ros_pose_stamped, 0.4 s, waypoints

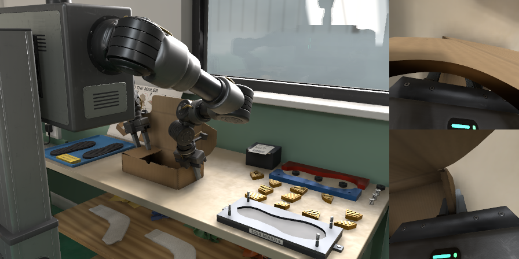R 531 -38 820, 43 3 -90, 6 -100 0, 9. L 504 226 880, 9 -30 -95, 4 -95 31, 48. Base. Camera -444 -859 1346, 73 63 -26, 65 -76 1
right_pose: {position: {x: 0.5313, y: -0.0383, z: 0.8203}, orientation: {x: -0.975, y: -0.032, z: -0.219, w: 0.007}}
right_gripper: {position: 0.0093}
left_pose: {position: {x: 0.5044, y: 0.2257, z: 0.8798}, orientation: {x: 0.987, y: 0.026, z: 0.040, w: 0.155}}
left_gripper: {position: 0.0484}
base: {forward: 0.0000, left: 0.0000, turn_left: 0.000}

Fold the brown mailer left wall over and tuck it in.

right_pose: {position: {x: 0.5325, y: -0.0385, z: 0.8160}, orientation: {x: -0.972, y: -0.029, z: -0.233, w: 0.008}}
right_gripper: {position: 0.0074}
left_pose: {position: {x: 0.5115, y: 0.2252, z: 0.8548}, orientation: {x: 0.994, y: 0.028, z: 0.105, w: 0.014}}
left_gripper: {position: 0.0400}
base: {forward: 0.0000, left: 0.0000, turn_left: -0.001}
